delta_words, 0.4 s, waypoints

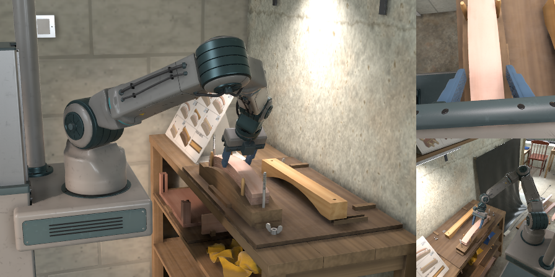R 87 479 1527, -17 84 52, 95 0 32, 62. Base. Camera 596, 0 26 97, 100 -1 0

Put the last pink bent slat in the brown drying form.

R right 1 up 9 tipaway 0 open 1 B500500500
